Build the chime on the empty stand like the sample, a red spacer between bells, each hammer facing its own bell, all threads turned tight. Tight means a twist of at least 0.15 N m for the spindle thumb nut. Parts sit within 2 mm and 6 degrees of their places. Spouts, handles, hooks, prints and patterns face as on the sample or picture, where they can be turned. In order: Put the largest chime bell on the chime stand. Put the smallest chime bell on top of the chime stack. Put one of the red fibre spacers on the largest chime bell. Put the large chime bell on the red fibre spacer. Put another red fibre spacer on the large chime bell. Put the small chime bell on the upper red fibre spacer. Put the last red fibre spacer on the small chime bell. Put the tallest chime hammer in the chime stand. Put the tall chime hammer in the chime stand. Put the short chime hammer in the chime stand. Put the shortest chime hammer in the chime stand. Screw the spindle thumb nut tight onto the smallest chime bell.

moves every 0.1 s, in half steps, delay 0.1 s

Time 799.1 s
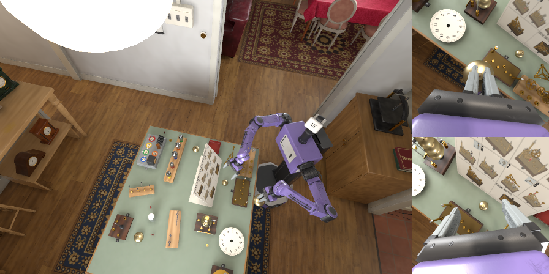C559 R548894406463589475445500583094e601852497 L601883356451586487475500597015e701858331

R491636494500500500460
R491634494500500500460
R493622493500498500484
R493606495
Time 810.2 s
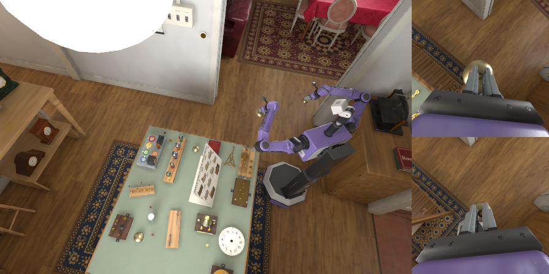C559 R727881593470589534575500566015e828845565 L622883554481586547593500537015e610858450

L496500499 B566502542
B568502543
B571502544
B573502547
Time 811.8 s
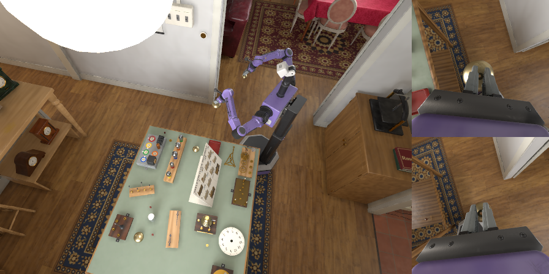C559 R584881662457589511526500597015e680845697 L519884571459586528557500582015e566858478

B562503541
B559503539
B555502536
B551502532
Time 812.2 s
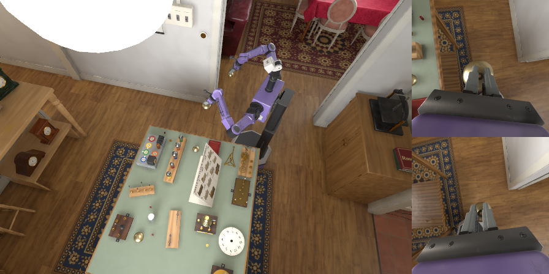C559 R552881665456590506514500599015e643845711 L498884567455587523546500589015e556858480

B546502530
B542502528
B537501523
L502498500 B533501519
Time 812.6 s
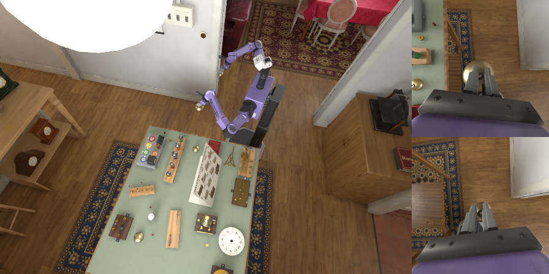C559 R529881664455589502505500600015e616845718 L483884562454586519538500592015e548858481

B528501516
R504498501 L503498504 B522501513
B516501509
B511501506
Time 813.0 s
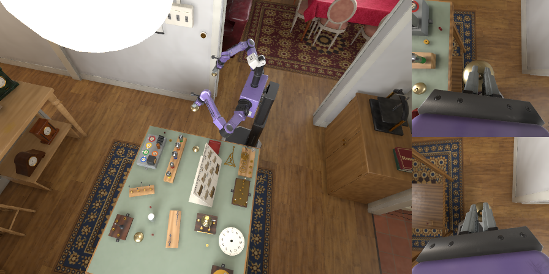C559 R517881664455590500501500600015e601845721 L475884560453587517534500594015e544858481

B506501504
hold
L502498500
hold
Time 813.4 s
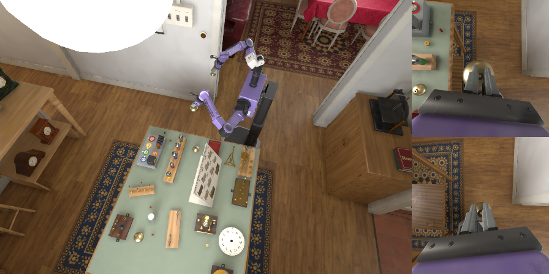C559 R515881664455589500501500600015e599845722 L474884560453586517534500594015e543858482

hold
hold
hold
hold
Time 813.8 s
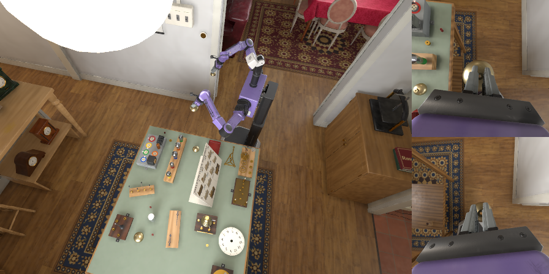C559 R515881664455589500501500600015e599845722 L474884560453586517534500594015e543858481

hold
B500500500
B503500500
B507500501
B511500502
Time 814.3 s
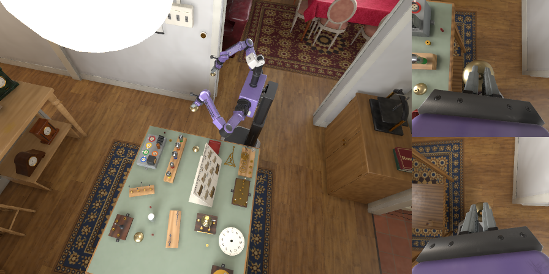C559 R515881663455589500500500600015e597845722 L474883559452586517533500594015e543858481

B516500501
B521500501
B525500501
B529500501
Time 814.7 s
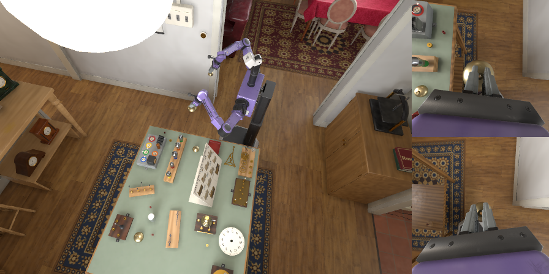C559 R506881664455589499498500600015e587845725 L468883559452586516532500595015e537858483

B533500502
B537499503
B541499504
B546499507
